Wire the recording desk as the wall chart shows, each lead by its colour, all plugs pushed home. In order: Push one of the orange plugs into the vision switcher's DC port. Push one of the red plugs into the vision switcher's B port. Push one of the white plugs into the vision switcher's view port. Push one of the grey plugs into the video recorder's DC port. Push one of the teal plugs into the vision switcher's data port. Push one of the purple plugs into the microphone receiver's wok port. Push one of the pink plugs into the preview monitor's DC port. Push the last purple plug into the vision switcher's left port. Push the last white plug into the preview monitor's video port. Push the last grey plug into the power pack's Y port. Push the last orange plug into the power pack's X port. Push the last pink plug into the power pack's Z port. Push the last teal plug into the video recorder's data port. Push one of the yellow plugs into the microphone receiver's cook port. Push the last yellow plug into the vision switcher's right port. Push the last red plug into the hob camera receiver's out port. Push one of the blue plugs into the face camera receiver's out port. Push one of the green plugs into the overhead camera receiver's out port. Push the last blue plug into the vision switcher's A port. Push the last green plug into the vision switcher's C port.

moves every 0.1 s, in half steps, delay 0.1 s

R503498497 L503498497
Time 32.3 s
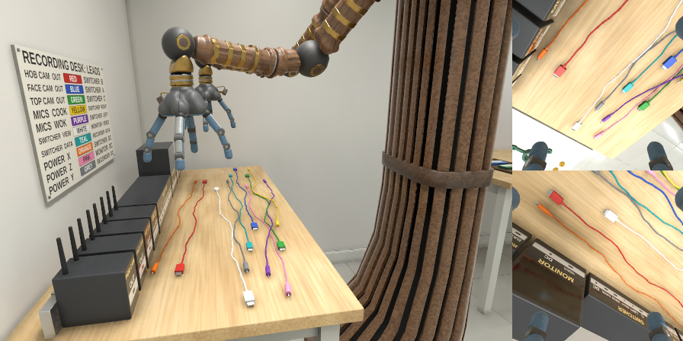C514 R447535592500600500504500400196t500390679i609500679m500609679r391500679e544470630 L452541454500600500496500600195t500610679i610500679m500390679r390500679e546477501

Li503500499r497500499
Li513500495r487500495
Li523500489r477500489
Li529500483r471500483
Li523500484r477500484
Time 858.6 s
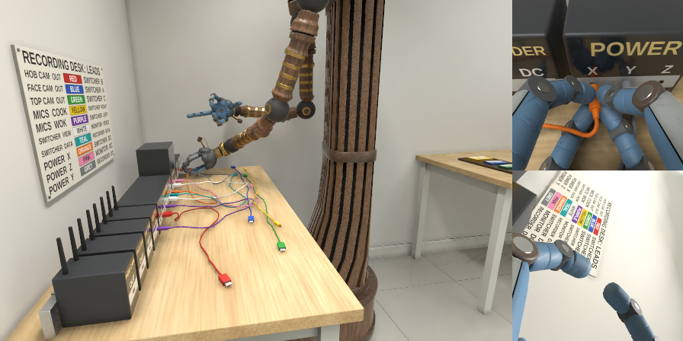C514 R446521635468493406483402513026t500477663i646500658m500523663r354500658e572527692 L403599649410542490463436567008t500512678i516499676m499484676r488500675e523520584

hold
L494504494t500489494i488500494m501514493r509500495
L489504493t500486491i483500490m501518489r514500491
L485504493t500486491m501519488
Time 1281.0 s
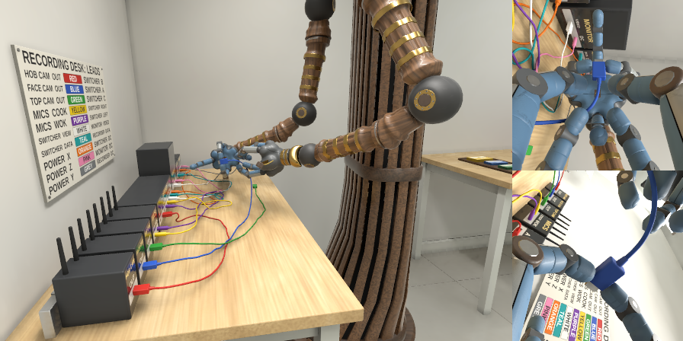C514 R463569549496493400486401508016t500483662i616500677m500518661r384500677e554526591 L486565538416515552453431444038t500529679i529500679m500471679r471500679e604508430

hold
hold
hold
hold
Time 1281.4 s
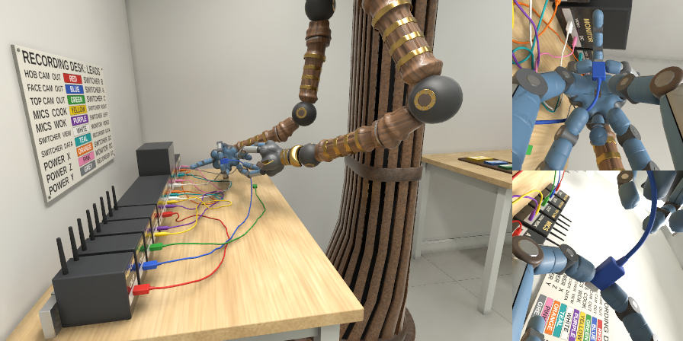C514 R463569549497493400486401507016t500483662i616500677m500518661r384500677e554526591 L486565539416515552453431444038t500529679i529500679m500471679r471500679e604508430

hold
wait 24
Rm498492495r501500500
hold
hold
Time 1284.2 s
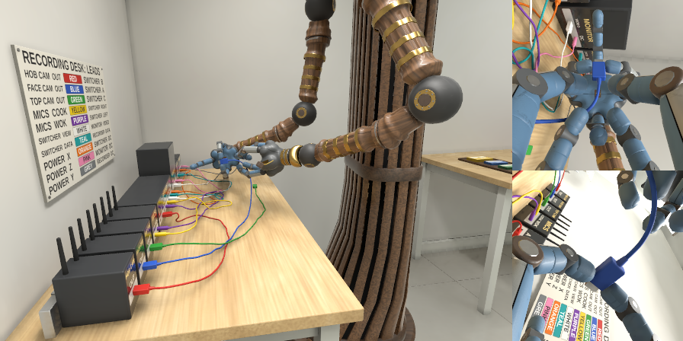C514 R463569549497493400486401507016t500483662i616500677m500518661r385500677e554526591 L486565539416515552453431444038t500529679i529500679m500471679r471500679e604508430

hold
hold
hold
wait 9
R502498500500500506500 L490500508
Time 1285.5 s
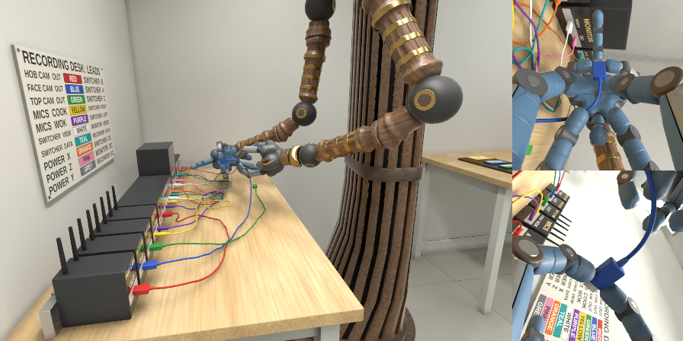C514 R463569549497493400486401507016t500483662i616500677m499518661r385500677e554526591 L486565539416515552453431444038t500529679i529500679m500471679r471500679e604508430

R500498500502500512500m500492495e502502510 L478502516
L469502525500502500500
L463502529
R502498502 L461502529
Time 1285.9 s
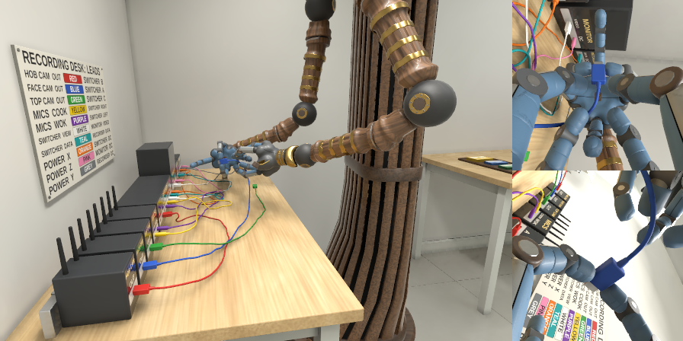C514 R463569549497494400491401506016t500483662i616500677m499518661r385500677e554526592 L481566542416515552453431445038t500529679i529500679m500471679r471500679e601511433

L465502525498500500500
L470502521
L476504517t500499500i499500500m500501500r501500500
L478502514t500496498i495500498m500506498r505500498
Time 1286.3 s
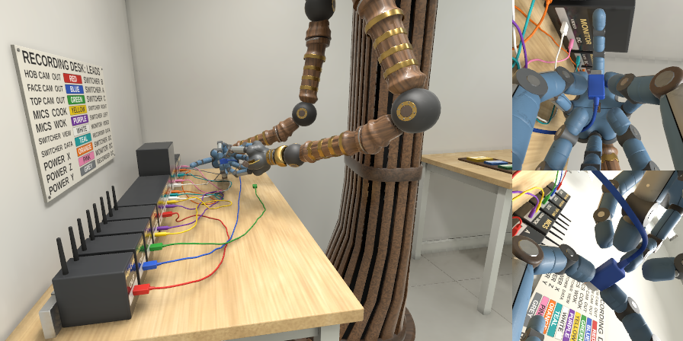C514 R463569550497494400491401506016t500483662i616500677m499518661r385500677e554526593 L473566547416515553453431445038t500529679i529500679m500471679r471500679e598515440

L480502512t500498500i498500500m500502500r502500500
L488502508t500497499i496500498m500504498r504500498
Lt500498499i496500498m500504498r504500498
Lt500501501i501500501m500500501r499500501
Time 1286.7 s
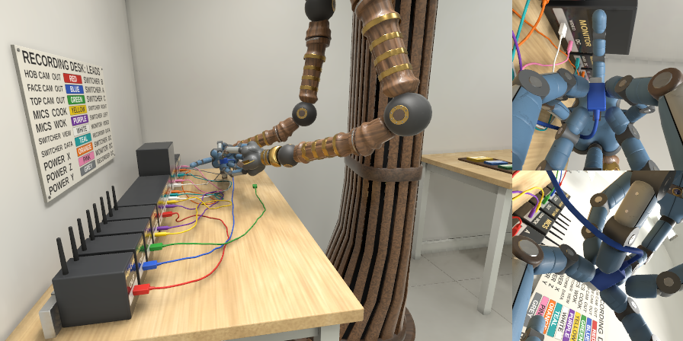C514 R463569550497494400491401506016t500483662i616500677m499518661r385500677e554526593 L469567550416515553453431445032t500526678i525500678m500474678r475500678e595518444

L502498502t500502501m500499501
Lr497500502
L500500504504500500500r499500500
L498502508508500500500t500497500i497500500r503500500
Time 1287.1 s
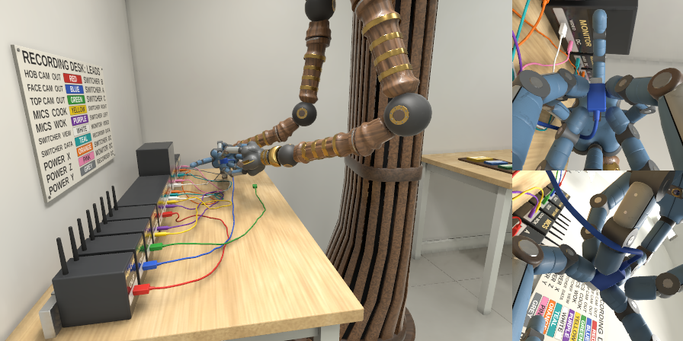C514 R463568549497494400491401506016t500483662i616500677m499518661r385500677e554526593 L469567550416516553453431445034t500527679i526500679m500473679r473500679e596518444

Lt500491500i495500500r506500500
Lt500492500i499499500r508500500
Lt500497498i492499497m500507498r506500497
L502498504t500495496i488499495m500512496r509500495
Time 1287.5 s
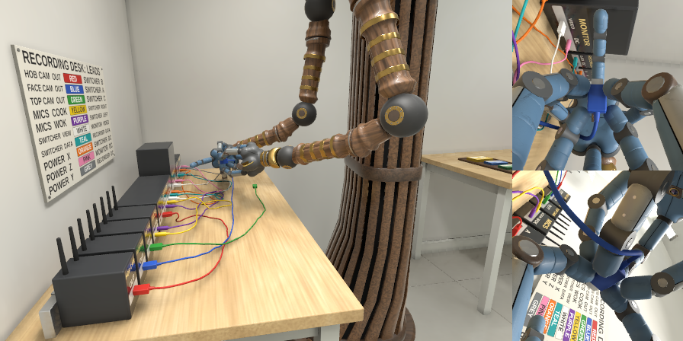C514 R463569550497494400491401506016t500483661i616500677m499518661r385500677e554526593 L468568550416514553453433443028t500521680i526501680m500473679r477500680e593518443

Lt500495497i487499495m499512496r509500495
Lm499509497r508499497
hold
Rm501492495
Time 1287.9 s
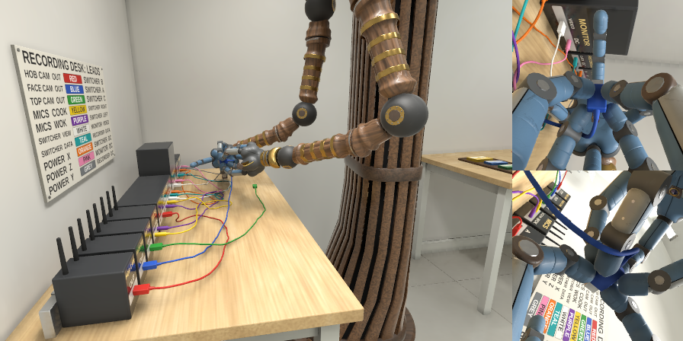C514 R463569550497494400491401506016t500483661i616500677m499518661r385500677e554526593 L468568550416514553453433443021t500519678i520502678m501478678r480501678e593518443

hold
hold
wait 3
L500498502
L500498498
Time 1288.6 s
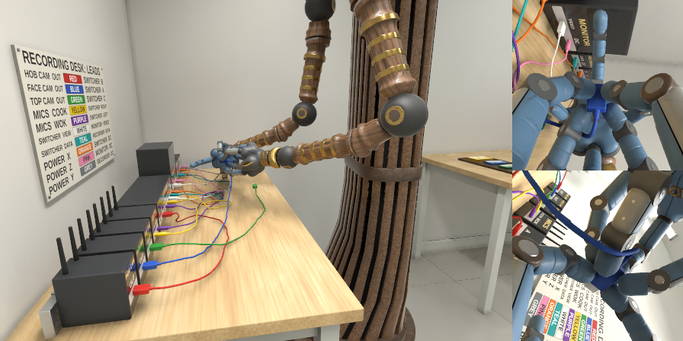C514 R463569550497494400491401506016t500483661i616500677m500518661r385500677e554526593 L468568550416514553453433443021t500519678i519503678m501478678r480501678e593518443

L498498492
hold
hold
R504498500
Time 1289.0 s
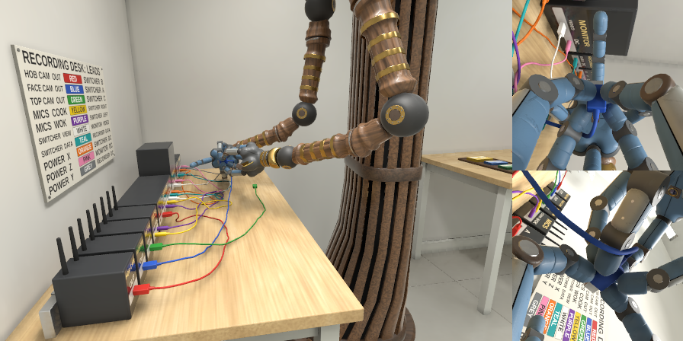C514 R463569549497494400491401506016t500483661i616500677m500519662r385500677e554526593 L468568549416514553453433443020t500518677i518502677m501478679r480501679e593518442

L500498500
Lt500497499i494498497m499510496r509499496
Lt500495497i491498495m499512494r511499494
Lm499513494
Lr512499494
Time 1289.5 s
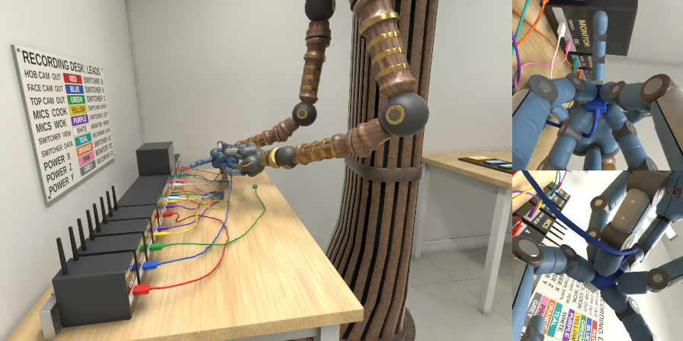C514 R463568549497494400491401506016t500483661i616500677m500519662r385500677e554526593 L468567549416514553453433443019t500517677i517502677m501478679r480501678e593517442

hold
hold
Rt500502499m500495498 Lt500497499i493498497m499511495r510499496
Rt500501500m500499500 Li494498498m499510496r508499496
Rt500499500m500501500 Lt500498499i495498498m499509496
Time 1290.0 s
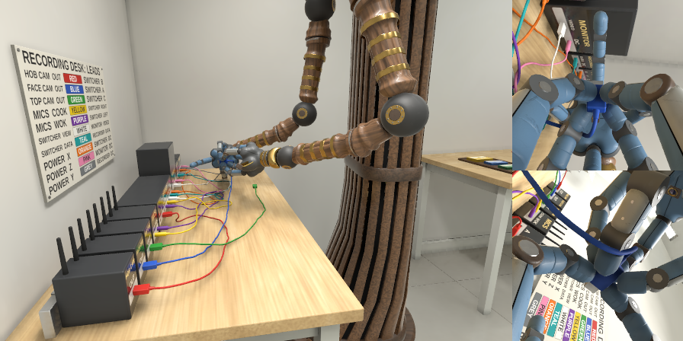C514 R463568549497494400491401506016t500483661i616500677m500519662r385500677e554526593 L468567549416514553453433443019t500517677i517502677m501478679r480501678e593517442

Rt500498499m500502499 Lt500498499r507499496
Rt500497500m500502499 Li496498498m499508496r507499497
Rt500496500i502500499m501503499r498500499 Lt500499500i498498499m499506498r504499498
Rt500494501i514500493m501506500r487500493
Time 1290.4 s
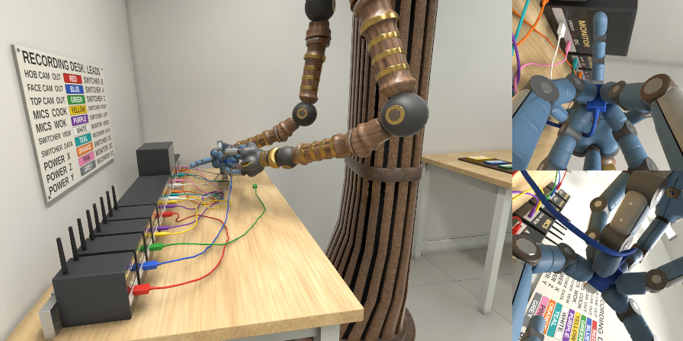C514 R463568549497494400491401506022t500480662i616500677m499521662r385500677e554526593 L468567549416514553453433443020t500518677i517502677m501478679r480501679e592518442

Rt500495501i520500488m500505501r483500491
Ri521500487m500503501r479500487
Ri514500490
Rt500499500i511500491r489500492
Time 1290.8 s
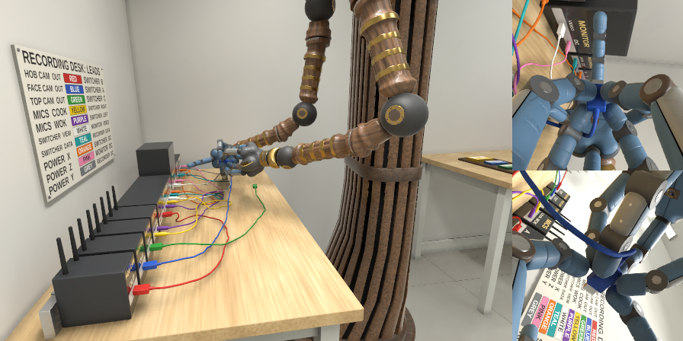C514 R463568549497494400491401506032t500475663i634500667m500526662r368500668e554526593 L468567549416514553453433443020t500518678i517502677m501478680r479501679e592518442

Rr493500495
Ri505500496r495500496
Ri503500497r496500497
Ri505500496
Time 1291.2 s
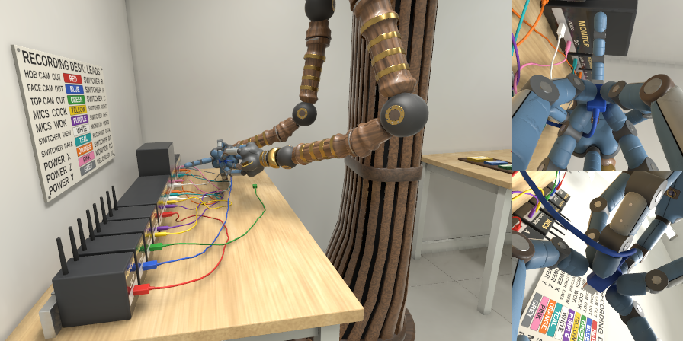C514 R463568549497494400491401506033t500474663i641500662m500526662r357500660e554526593 L468567549416514553453433443020t500518678i517502677m501478680r479501679e592518442

hold
hold
R502500518
R505500538e494500514
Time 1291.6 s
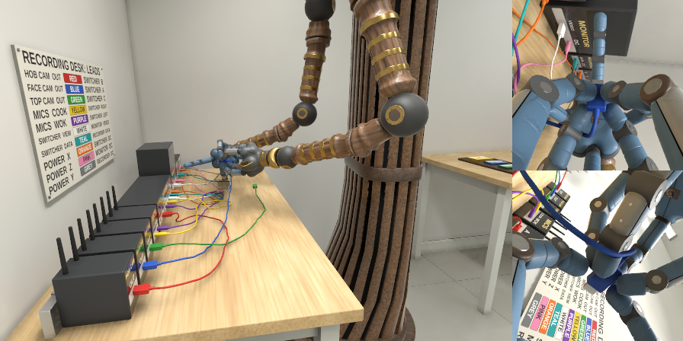C514 R463568549497494400491401506033t500474663i645500658m500526662r354500658e554526593 L468567549416514553453433443020t500518678i517502677m501478680r479501679e592518442

R509500554504504498500e511504532
R515502560508506496500e529506543 L502498500
R517502546508506494500e548506569 L502500496496500500500
R515498526508508492500e558504593 L500502490494498502500
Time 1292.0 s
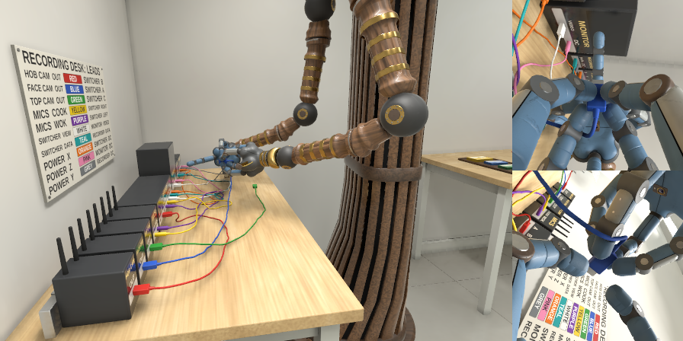C514 R464569561494498400489401502033t500474663i646500658m500526662r354500658e559527603 L468567549416514553453433443020t500518678i517502677m501478680r479501679e593517442

R516496518510508490500e564498605 L498502486492498502500
R514496516510508492500e558494599 L498502486492500500500
R514498516508510492500e548492567 L498502486492500500500
R518498520512512490500e555490559 L493506476486498502500
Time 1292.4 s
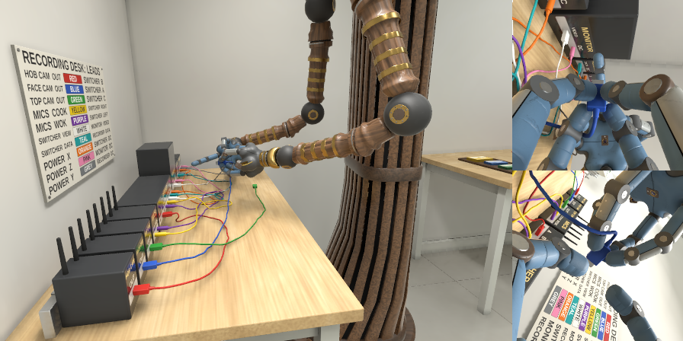C514 R467569564490505401484401496033t500474663i646500658m500526662r354500658e569527618 L467568546416516552454429447020t500518678i517502677m501478680r479501679e595517443

R525498525518514486500e568484568 L489512460476498503500e539498527
R527498525518516486500 L487512454474498501500e545498539
R520496520512512488500 L491508466480498500500e543500545
R514498514510508492500 L493504476484498502500e527502533
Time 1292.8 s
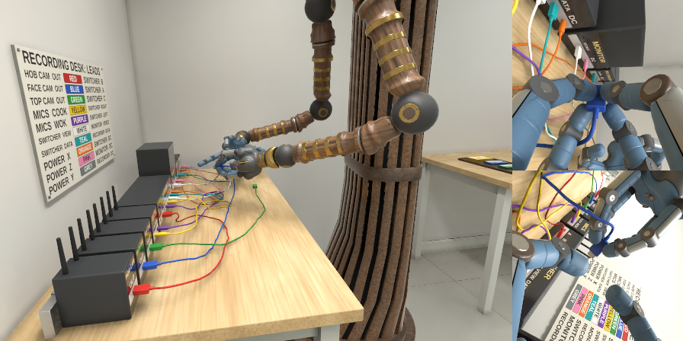C514 R471570569482518403473405487033t500474663i646500658m500526662r354500658e582523632 L465571539415523548455422457019t500518678i517502677m500479679r480501678e603517448

R512500512510508494500 L494504478486498502500e508500508
R512500510508508494500 L494506478486498502500e490496480
R514500510510508492500 L493508476486498500500e475496461
R518500518516512488500 L489510466478498501500e469494451
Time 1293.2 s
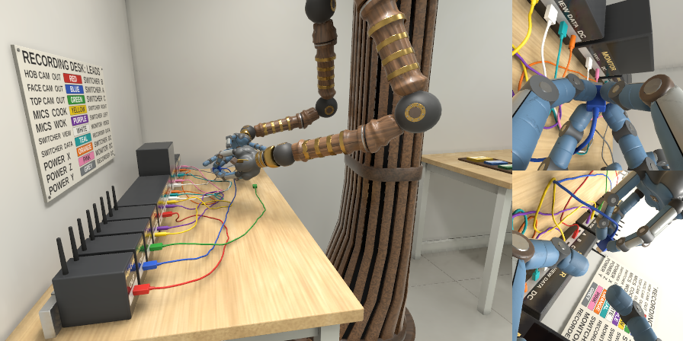C514 R473570572477526406466407482033t500474663i646500658m500526662r354500658e589521637 L463572534414527544457417466019t500518678i517502677m500479679r480501678e605517450

R527500525522516482500 L487514452468498503500e463492447
R531502529524518479500 L485514448464496505500e461490449
R529504529524518479500 L483514448464496503500e463492457
R527506527526518479500 L481516448464496503500e467494467
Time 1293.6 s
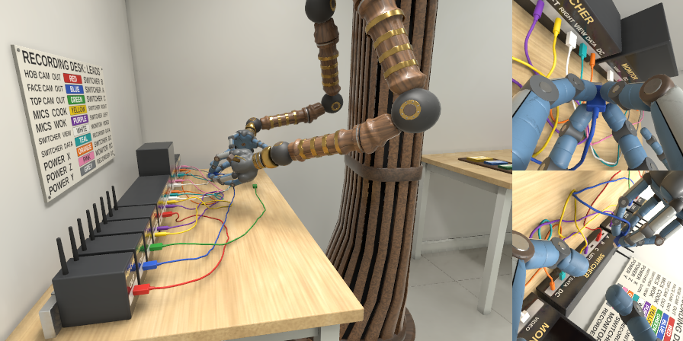C514 R478571577471543414452416474033t500474663i646500658m500526662r354500658e599516645 L460575525413534536459411483019t500518678i517502677m500479679r480501678e597515439

R527508525526518479500 L481516448464496503500
R525508523526520481500 L481516450464496503500
R525510523526520479500 L481516452464496503500
R525512523526518479500 L481516452464496503500
